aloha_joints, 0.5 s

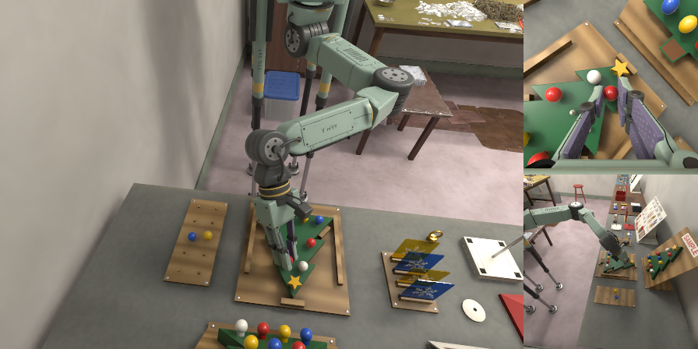R joints -29 91 91 94 123 86 -105, 870 -119 833, 52 19 -83, 58 -80 18, 19. Torso joints 621. Camera 1128 -213 1392, -66 7 -74, 6 100 4
[-0.510, 1.585, 1.587, 1.641, 2.141, 1.506, -1.837, 0.16, 0.621]

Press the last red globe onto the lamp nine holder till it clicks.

[-0.506, 1.555, 1.618, 1.632, 2.174, 1.480, -1.848, 0.00, 0.621]
